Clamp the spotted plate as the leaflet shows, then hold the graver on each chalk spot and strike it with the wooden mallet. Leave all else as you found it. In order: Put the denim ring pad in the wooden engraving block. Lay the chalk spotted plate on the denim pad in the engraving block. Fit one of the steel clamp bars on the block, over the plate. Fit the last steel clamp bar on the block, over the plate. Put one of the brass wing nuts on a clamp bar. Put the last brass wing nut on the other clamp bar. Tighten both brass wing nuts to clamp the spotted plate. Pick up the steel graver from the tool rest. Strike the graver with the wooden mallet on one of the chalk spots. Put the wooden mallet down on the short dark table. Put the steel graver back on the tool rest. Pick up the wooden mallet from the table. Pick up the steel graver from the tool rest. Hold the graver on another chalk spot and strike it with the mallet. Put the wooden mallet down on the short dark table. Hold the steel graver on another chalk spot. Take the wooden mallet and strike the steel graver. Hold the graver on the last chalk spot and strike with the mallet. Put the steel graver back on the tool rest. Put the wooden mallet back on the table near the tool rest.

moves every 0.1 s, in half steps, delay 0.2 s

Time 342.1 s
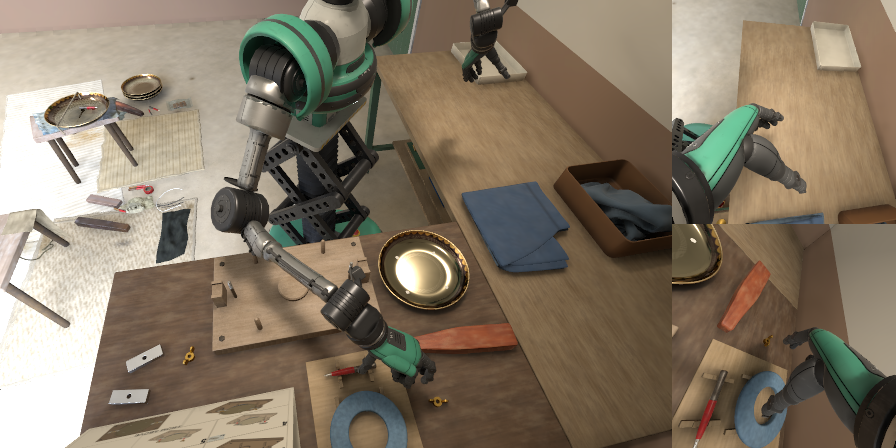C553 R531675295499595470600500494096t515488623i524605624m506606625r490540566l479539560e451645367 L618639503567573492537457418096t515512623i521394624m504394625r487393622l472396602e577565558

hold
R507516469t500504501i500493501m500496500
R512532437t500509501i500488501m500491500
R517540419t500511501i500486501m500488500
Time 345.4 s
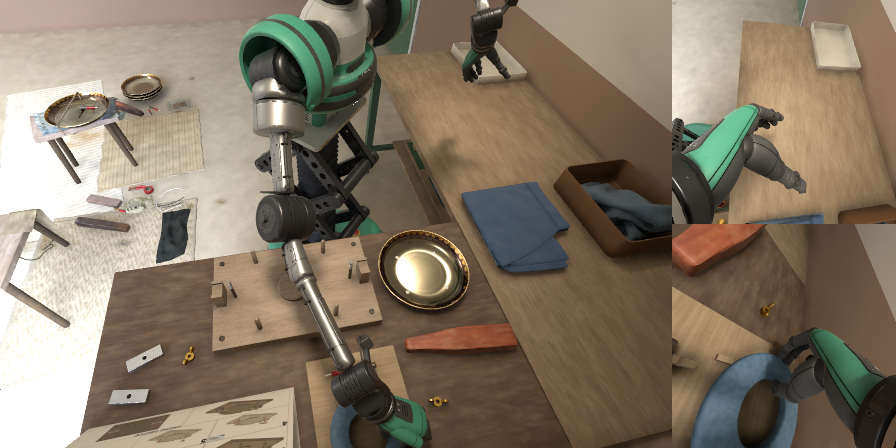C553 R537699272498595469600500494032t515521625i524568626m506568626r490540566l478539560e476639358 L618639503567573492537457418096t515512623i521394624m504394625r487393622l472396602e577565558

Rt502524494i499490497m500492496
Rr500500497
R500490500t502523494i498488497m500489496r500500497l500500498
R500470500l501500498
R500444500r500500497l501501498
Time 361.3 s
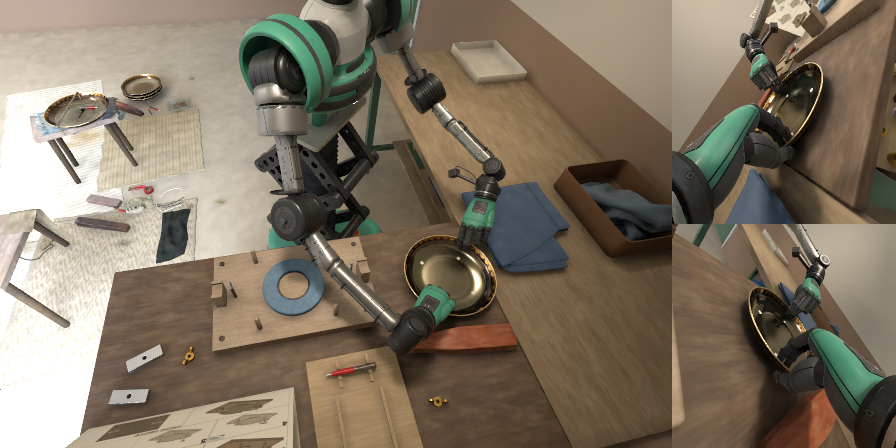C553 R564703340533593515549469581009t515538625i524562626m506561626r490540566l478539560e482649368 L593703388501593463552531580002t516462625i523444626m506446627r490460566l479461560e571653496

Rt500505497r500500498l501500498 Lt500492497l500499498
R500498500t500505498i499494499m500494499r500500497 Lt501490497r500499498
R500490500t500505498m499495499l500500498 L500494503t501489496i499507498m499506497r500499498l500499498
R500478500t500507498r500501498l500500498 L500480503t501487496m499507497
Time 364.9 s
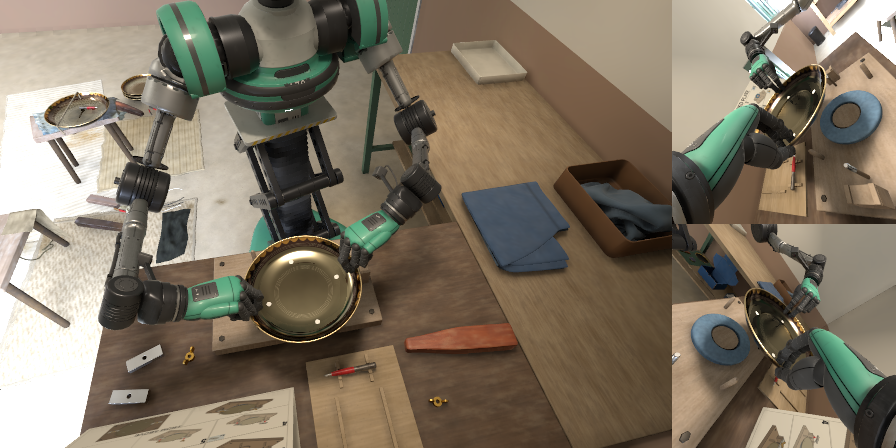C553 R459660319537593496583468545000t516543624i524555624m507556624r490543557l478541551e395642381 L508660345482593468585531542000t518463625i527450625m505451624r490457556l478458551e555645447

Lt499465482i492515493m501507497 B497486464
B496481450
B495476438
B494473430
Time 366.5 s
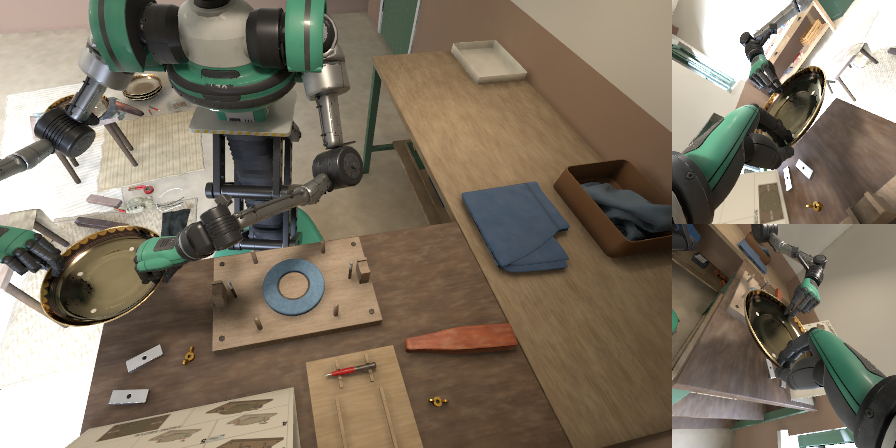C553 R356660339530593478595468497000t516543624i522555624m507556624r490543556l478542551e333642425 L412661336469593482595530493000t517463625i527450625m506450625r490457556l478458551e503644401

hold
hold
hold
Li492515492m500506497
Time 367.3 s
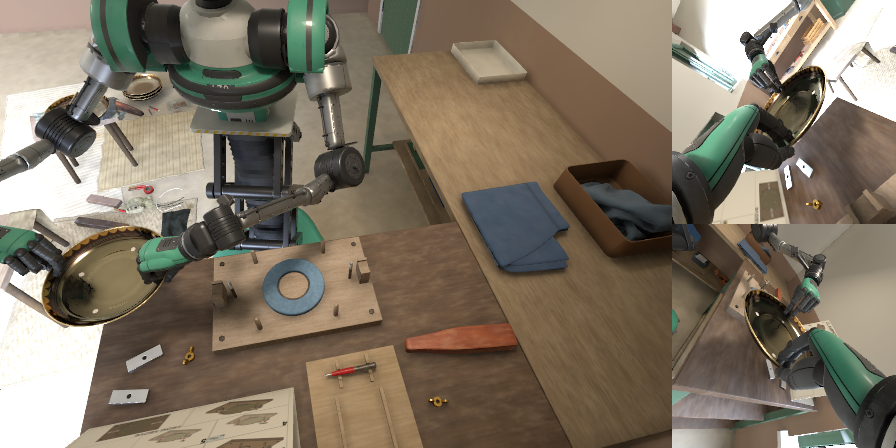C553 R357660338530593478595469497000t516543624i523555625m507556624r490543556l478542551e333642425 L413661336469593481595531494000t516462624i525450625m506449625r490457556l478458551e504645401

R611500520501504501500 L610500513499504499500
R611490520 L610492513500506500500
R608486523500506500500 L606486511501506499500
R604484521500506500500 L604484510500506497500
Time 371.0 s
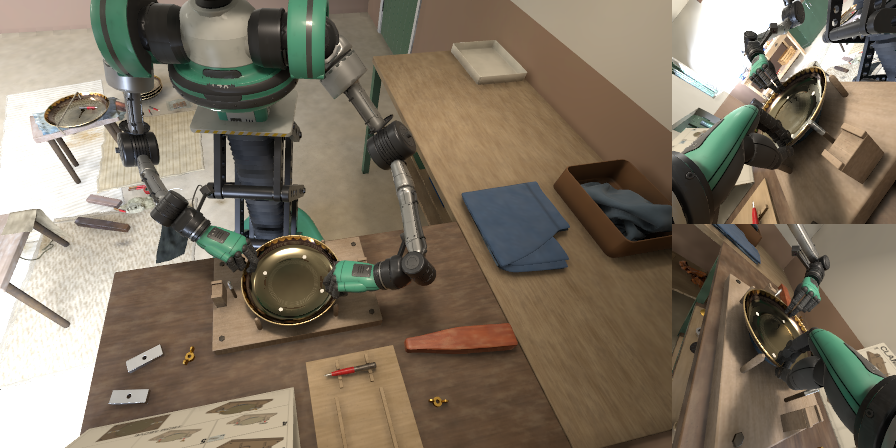C553 R448687358525595479592470476000t516543624i524555625m507556624r490543556l478542551e364664436 L503688345466594495592532477000t515462624i523450625m506448626r490457556l478458551e535641419

hold
hold
R500500500500500500500t499517492i499496498m499493497 L500500500500500500500t502481493i498508497m500505498
Rt501500500i500499500m500499500 Lt500501500i500501500m500501500
Rt500499500i500501500m500501500 Li500499500m500499500
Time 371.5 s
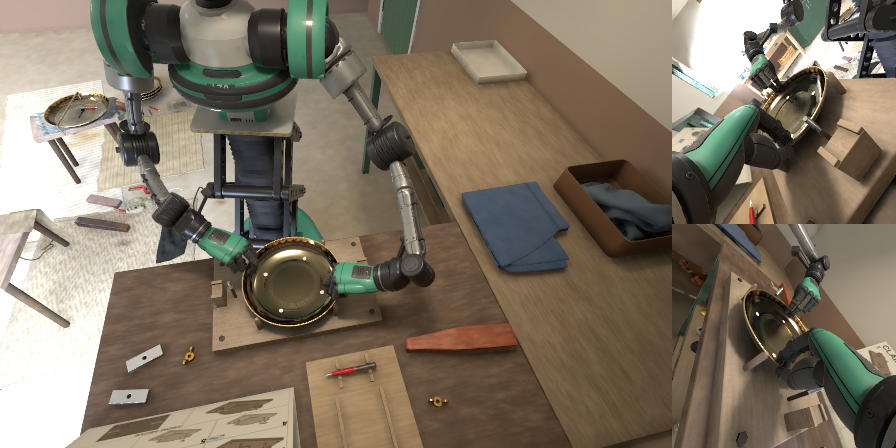C553 R448688358525595479592470476000t516543624i524556625m507556624r490543556l478542551e364664437 L503690345465594495592533477000t515462624i523450625m506448626r490457556l478458551e535641419

Rt500499500i500502500m500502500 Lt500501500i500498500m500498500
Rt500499500i500503500m500503500 Lt500501500i500497500m500497500
Rt500498499i500503500m500503500 Lt500502500i500497500m500496500
Rt499488499i500509500m500509500r500498503l500498503 Lt500508500i500490500m500490500r500502503l500502502
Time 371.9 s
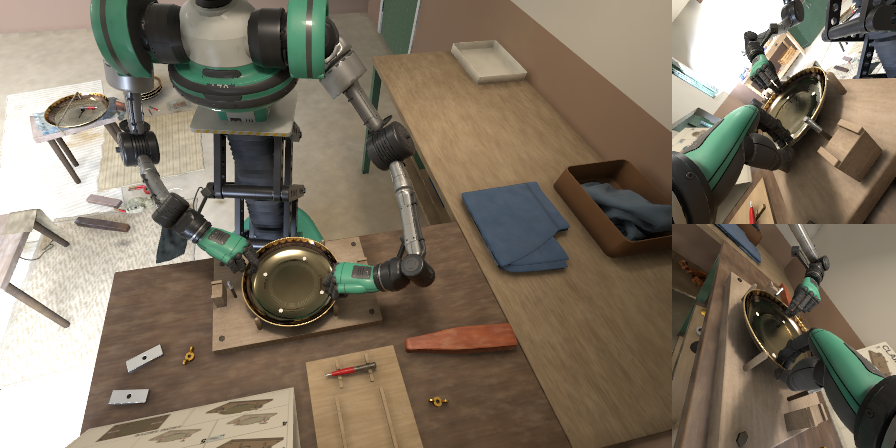C553 R448688358525595479592470476002t516541624i524557625m507558624r490543556l478542551e364664437 L503690345465594495592533477002t515464625i523448625m506447626r490457556l478458551e535641418

Rt499488500m500508501r500497504l500499503 Lt500509499i500488499m500489499r500501503l500501502
Ri500505501m499505501r500498506l501498506 Lt500506500i501489500r500502506l501502506
Rl500499503 Li501495501l500500504
Li501499501r500500504l500501502
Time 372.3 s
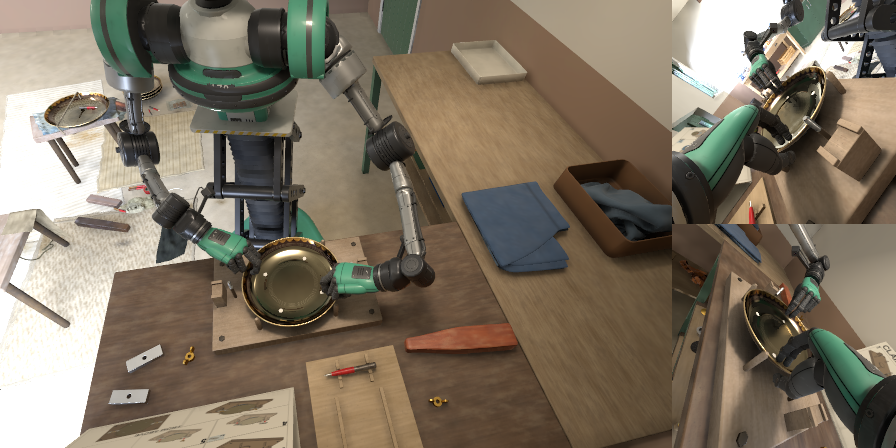C553 R448688358525595479592470476020t516531624i524566625m507566625r490541559l478541553e364664437 L503690345466594495592532477019t515471624i523437625m506437626r490458559l478459553e535641418

Rr500500502l500500502 Lr500500502l500500502
R500488500r500500502l500500503 L500488500r500500502
R500470500r500500502l501500502 L500468500
R500444500r500500502l501500502 L500442500r500500502l500500501e520484506
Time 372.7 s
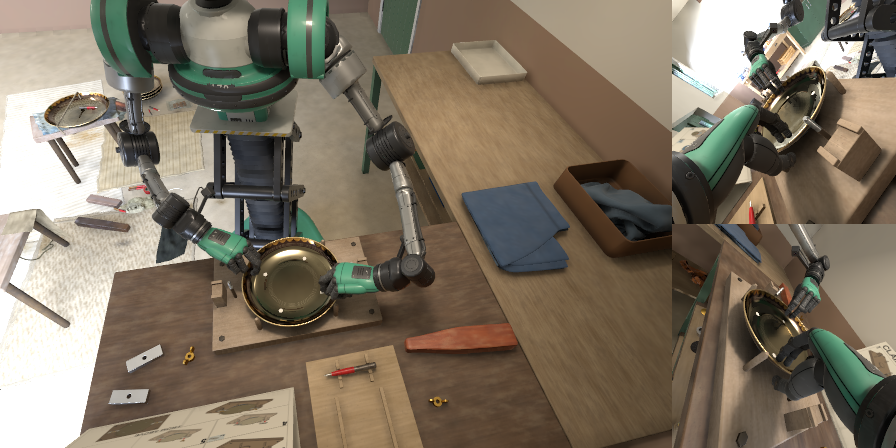C553 R448688358525595479592470476023t515528624i524566626m506566625r490540563l478540557e364664437 L503690345466594495592532477023t515473625i524434626m506434625r490459564l478460557e535641418

R500422500r500500502 L499422501r500501501l500500501e525478507
R487410501 L499404501r500501501
R465412500 L500392500
R445418499 L500384500l501501501
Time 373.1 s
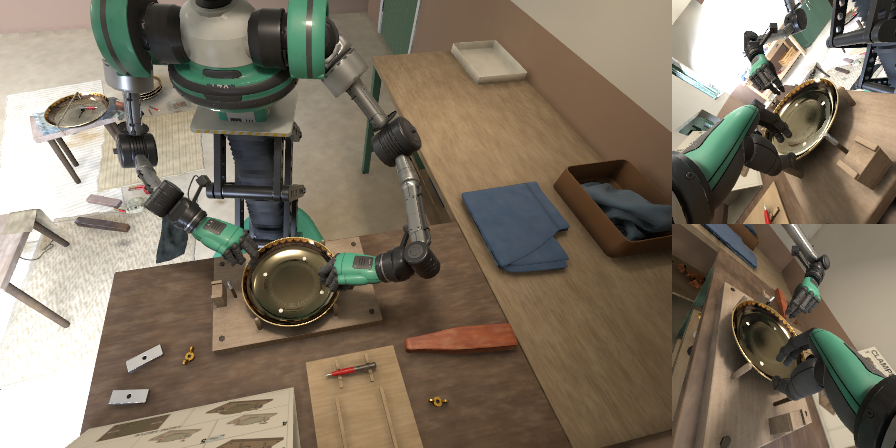C553 R448676358525595479592470476023t515528624i524566626m506566625r490540565l479539559e363663434 L503677345466594495592532477023t515473625i524435626m506434625r490460566l478460559e538638419

R438420500 L499382501
R438420500e474484483 L499382501
R439420502 L500382503
R441420500 L500384500
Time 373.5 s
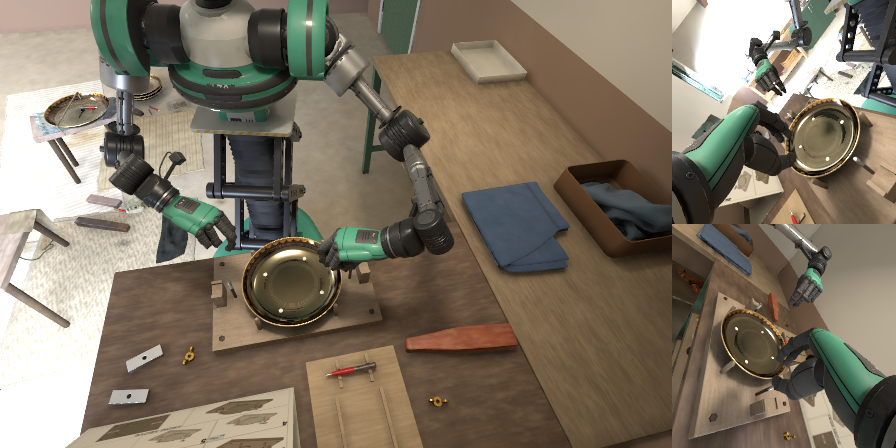C553 R437659358525595479592470476023t515528624i524566626m506566625r490540566l479540559e358660430 L503654345466594494592532477023t515473625i524435626m506434625r490460566l479461560e542633419

R439420502 L500384500e511454476
R450436499 L500408500e515452484
R475468499 L501452501e512470495
R494492500
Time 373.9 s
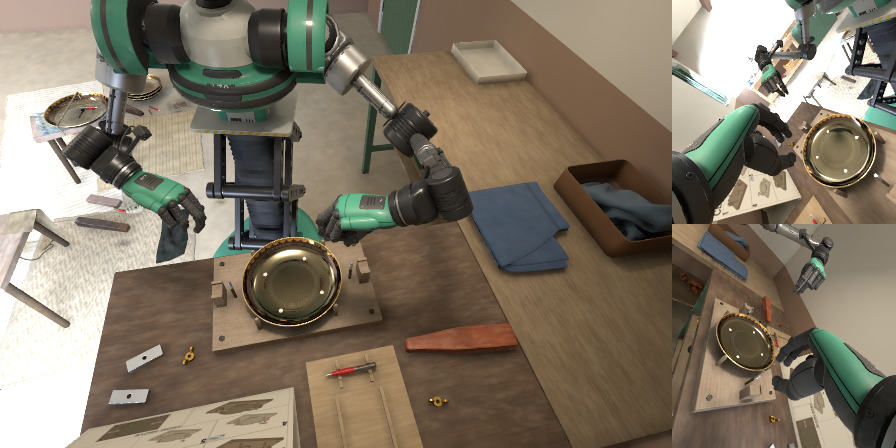C553 R424642359525595479592470476023t515528624i524566626m506566625r490540566l479540559e352656425 L503628345466594495592532477023t515473625i524435626m506434625r490460566l479461560e544623413

L500502500
hold
hold
hold
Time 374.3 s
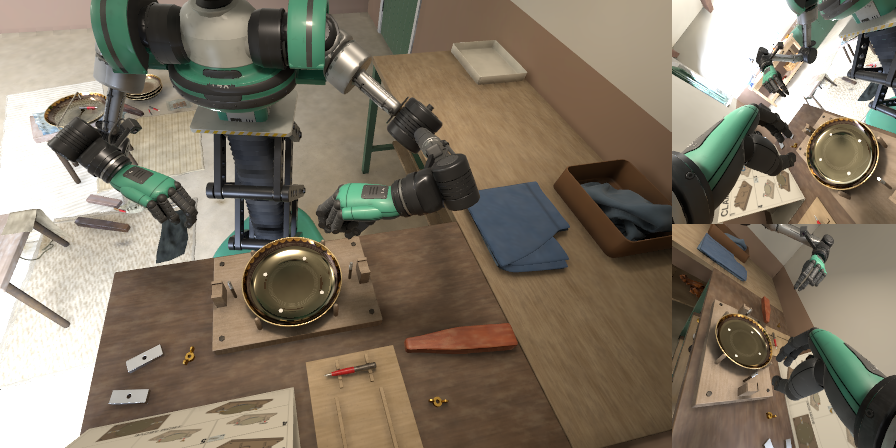C553 R423641359525595479592470476023t515528624i524566626m506566625r490540566l479540559e351655424 L503627345466594495592532477023t515473625i524435626m506434625r490460566l479461560e545621413

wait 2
L500502500
R500508500e492502497 L499510499e494516497
R500522500e479510495 L499522499e490536493
R499538499501500499500e472524490 L499538499501500501500e490556490
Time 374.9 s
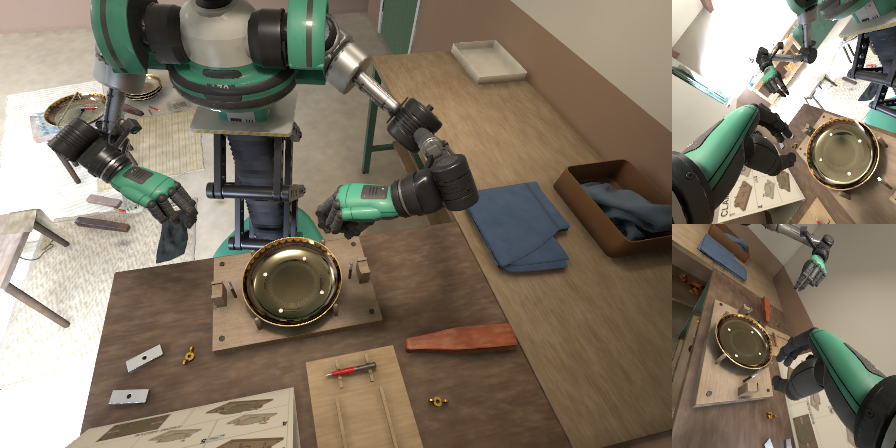C553 R423641359525595479592471476023t515528624i524566626m506566625r490540566l479540559e351655424 L503627345466594495592532477023t515473625i524435626m506434625r490460566l479461560e545622413

R500548497e472534490 L500548497e492566491
R500558497e473540495 L499558499e492572491
R500554500500500500500e478540493 L500556500501500499500e493568493
R499548501e482540492 L501548501e498562491
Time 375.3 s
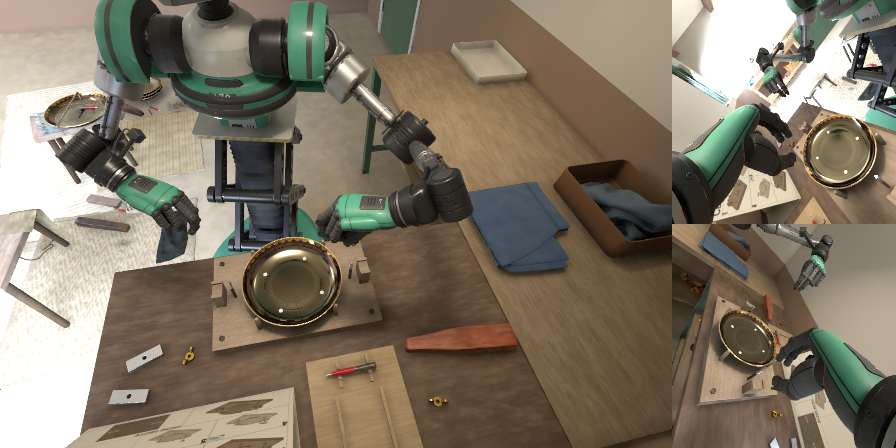C553 R423648358525595480592470476023t515528624i524566626m506566625r490540566l479540559e346659423 L503635344465594495592533477023t515473625i524435626m506434625r490460566l479461560e543631412

R500542500e485540489 L500542500e499556493
R500542500e486540488 L500542500e499556493
R500542500e486540488 L500544500e499558493
R500542500e485542487 L500542500e500558492
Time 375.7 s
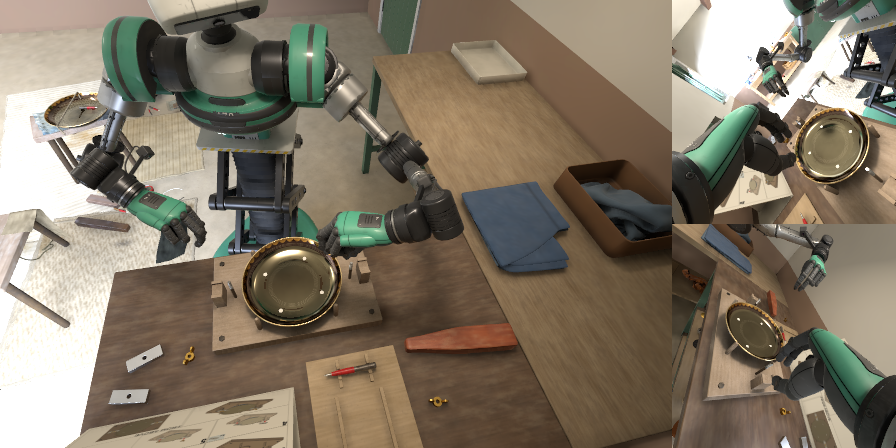C553 R423659358525595480592470475023t515528624i524566626m506566625r490540566l479540559e342668422 L503645344466594496592532477023t515473625i524435626m506434625r490460566l479461560e542644410

R500542500e486542485 L499542501e500558492
R500544500e485542487 L499542501e500560492
R500542500e484540485 L499540501e500558492
R499538501e482538484 L500538500e500558489
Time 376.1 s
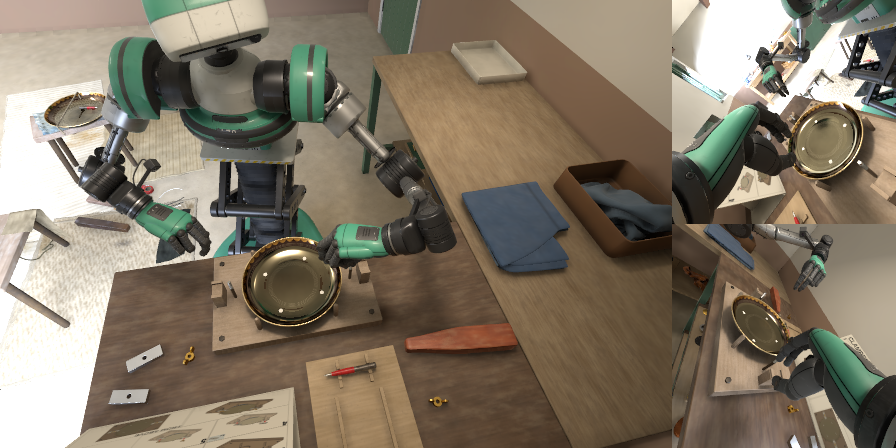C553 R423668358525595480592471476023t515528624i524566626m506566625r490540566l479540559e339676420 L503655344466594496592532477023t515473625i524435626m506434625r490460566l479461560e542656409

R499530501e482536478 L501530501499500501500e502556487
R500516503e484526477 L500516503e499546487
Re488506484 L500502503e499522490
R501496501497500500500 L500494503e497504497
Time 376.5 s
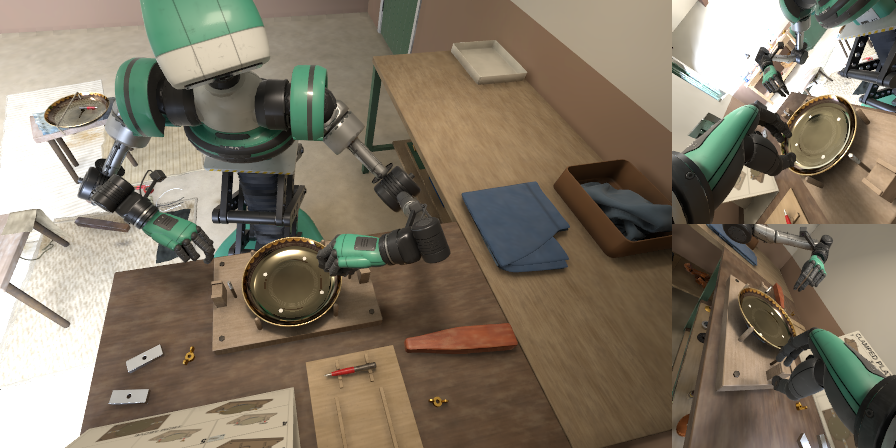C553 R423676358525595480592470475023t515528624i524566626m506566625r490540566l479540559e336684416 L503663344466594495592533477023t515473625i524435626m506434625r490460566l479461560e542668407

hold
R500502503500500500500 L500504503500500500500
hold
L485504492t500503500i500497500m500497500e503498500
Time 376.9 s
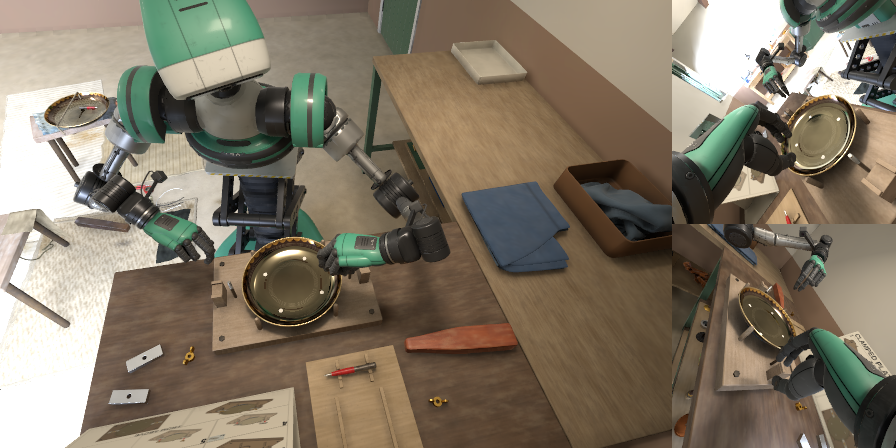C553 R423676358525594479592470476023t515528624i524566626m506566625r490540566l479540559e334685414 L503662345465594495592533477023t515473625i524435626m506434625r490460566l479461560e542671405

L441508478500496497500t500508500i500491500m500491500e509482495
L399512465502492496500t500514500i500486500m500486500e499482482
L377508458500486494500t500517500i500483500m500483500e479494465
L371502458502482493500t500518500i500482500m500482500e461504452
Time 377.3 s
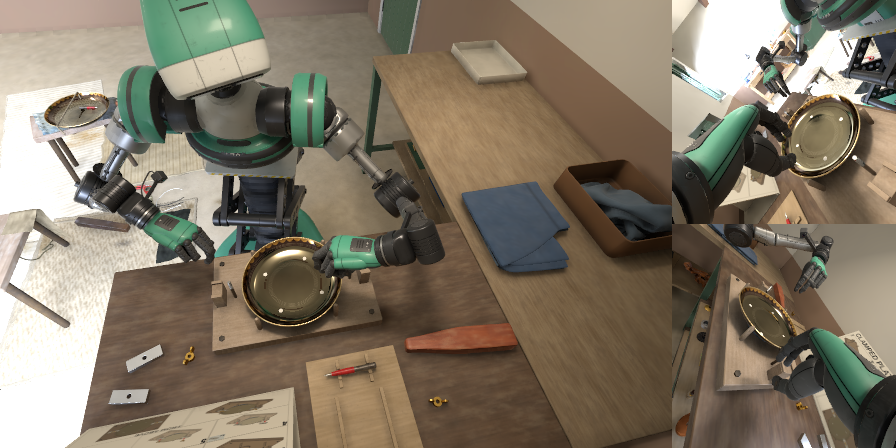C553 R423676358525595479592470476023t515528624i524566626m506566625r490540566l479540559e334685414 L498663343466594495592532478029t515475625i524431626m506431625r490460566l479461560e543670405

L370494457500478492500t500518500i500482500m500482500
L372488455500476492500t500515500i500486500m500486500
L373484457502474490500i500492499
L371484458505472490500
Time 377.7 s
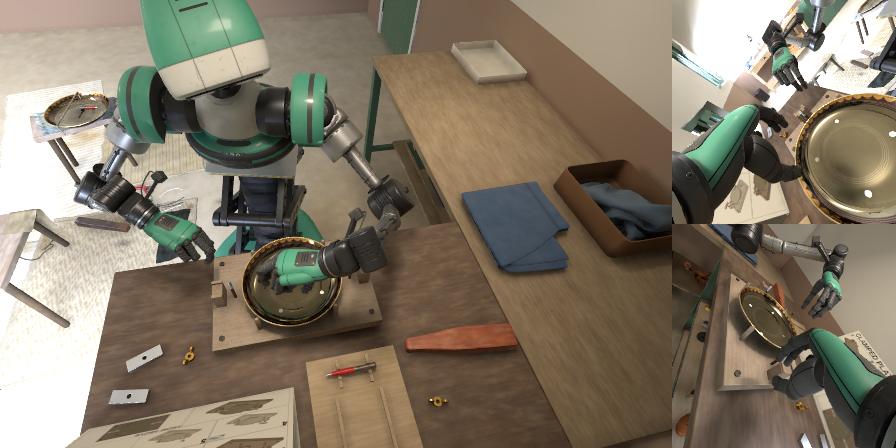C553 R423676358525595479592470476023t515528624i524566626m506566625r490540566l479540559e334685414 L473664334472596493596527489072t515496625i524409626m506409626r490460566l479461560e536669396

L370486457505470490500
L370488457503470489500
L372492455503468489500
L372498455506468489500
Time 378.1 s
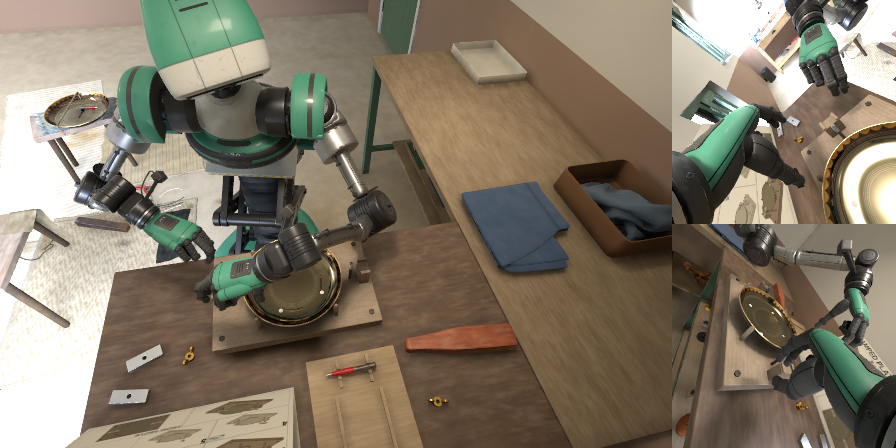C553 R423676358525595479592470476023t515528624i524566626m506566625r490540566l479540559e334685414 L448661326481598492598519508089t514506625i524401625m506401625r490460566l479461560e522665383

L372508455507466490500
L373520457507466490500
L380542458507466490500
L392564463507470490500
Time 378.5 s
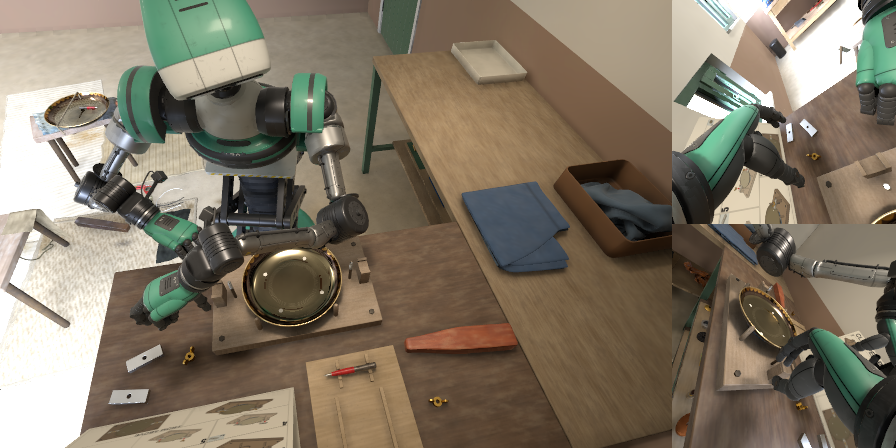C553 R423676358525595479592470476023t515528624i524566626m506566625r490540566l479540559e334685414 L423661317492599494595510530089t514506625i524401625m506401625r490460566l479461560e503658373

L412588470507474493500
L434608476504482496500
L458624484501490499500
L479616492
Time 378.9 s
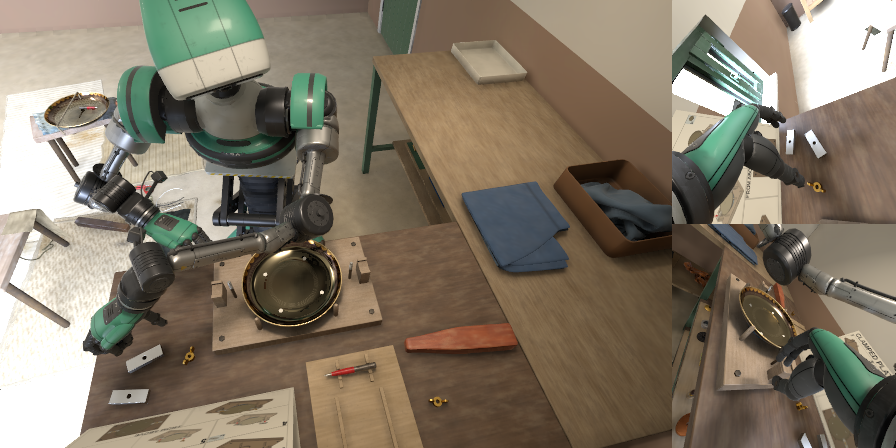C553 R423676358525595479592470476023t515528624i524566626m506566625r490540566l479540559e334685414 L401673310499600500587501549089t514506625i524401625m506401625r490460566l479461560e484654370

L492572497
hold
hold
hold
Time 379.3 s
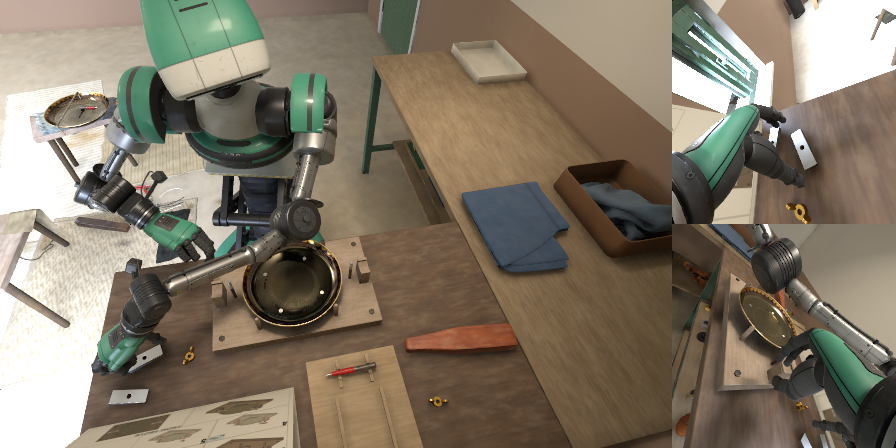C553 R423676358525595479592470476023t515528624i524566626m506566625r490540566l479540559e334685414 L396694307500600501585499553089t514506625i524401625m506401625r490460566l479461560e478661373

hold
hold
L501500501
hold
L503500500
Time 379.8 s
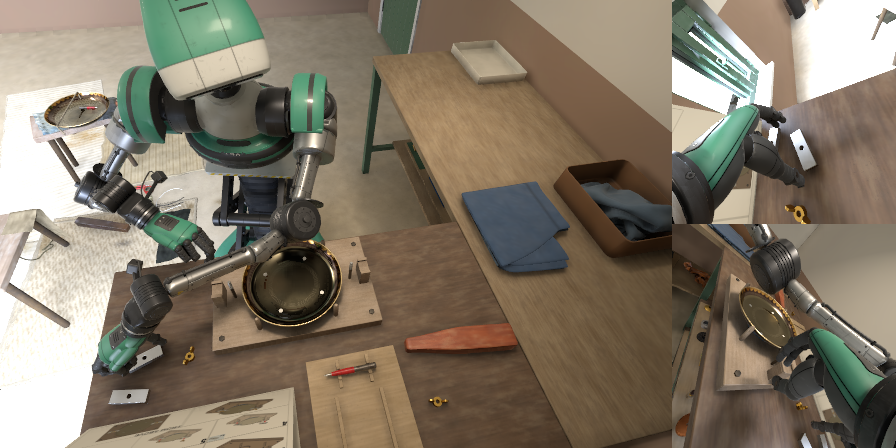C553 R423676358525595479592470476023t515528624i524566626m506566625r490540566l479540559e334685414 L395694307500600500585500553089t514506625i524401625m506401625r490460566l479461560e478661373

hold
hold
L494528505e503506503
L490554510e504512504
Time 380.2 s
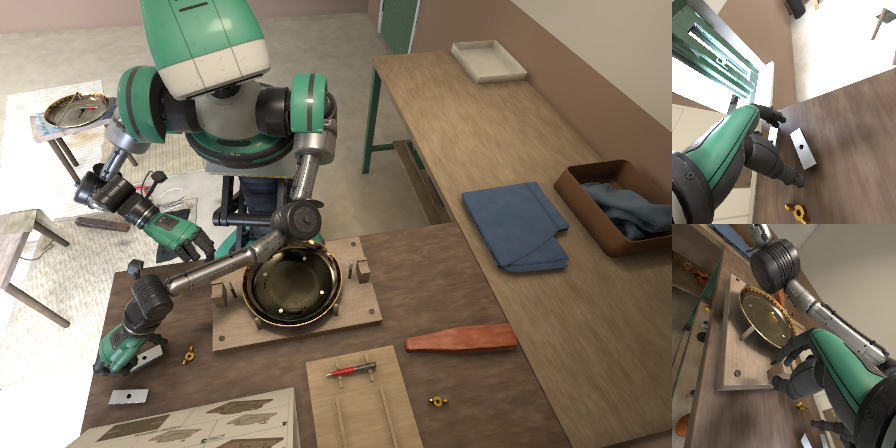C553 R423676358525595479592470476023t515528624i524566626m506566625r490540566l479540559e334685414 L396694307500600500585500553089t514506625i524401625m506401625r490460566l479461560e479662373

L491562508500498500500e507510505
L497546503
L500524500
L501510501
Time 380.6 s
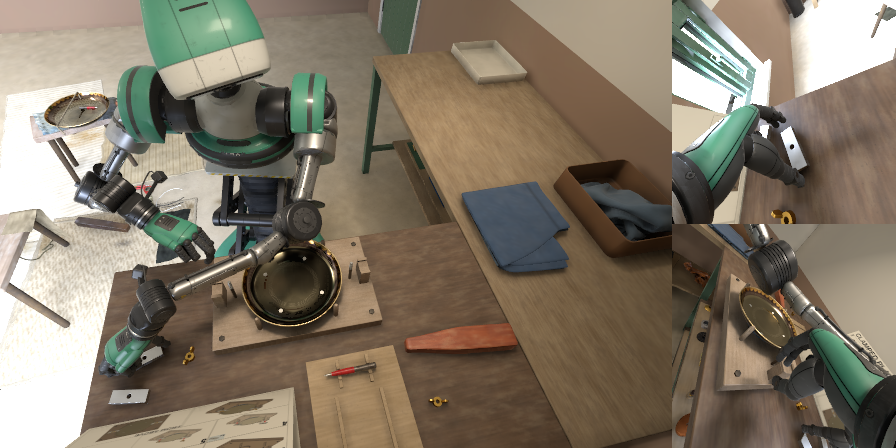C553 R423676358525595479592470476023t515528624i524566626m506566625r490540566l479540559e334685414 L394704309500600500585500553089t514506625i524401625m506401625r490460566l479461560e479663374

hold
Lt501498501i500503501m500502500
Lt501488502i499508501m500507500r500499498l500500498
Lt501477503i499513502m500513500r500500497l500500497
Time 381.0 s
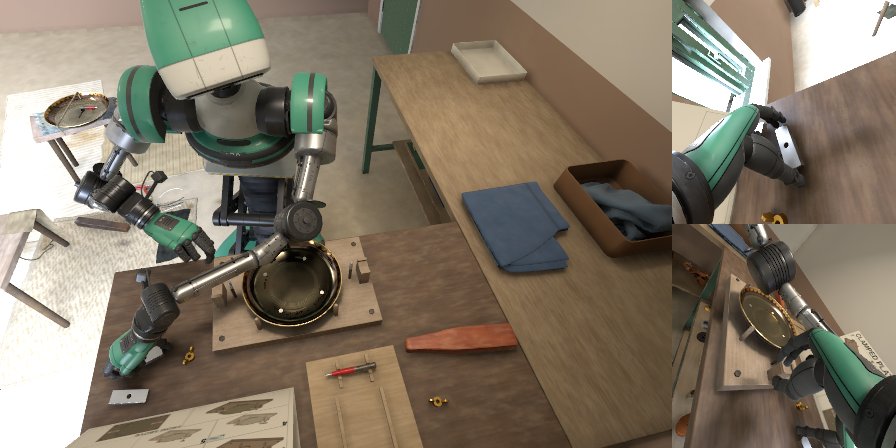C553 R423676358525595479592470476023t515528624i524566626m506566625r490540566l479540559e334685414 L394706309500600500584500553089t514506625i524401625m506401625r490460566l479461560e479664374

Lt501472502i499514501m500515500
L500498500t501476500i499512500r500500497l501500497
L499482499i499513500m500511499r500500497
L499460499t501478499l501499498
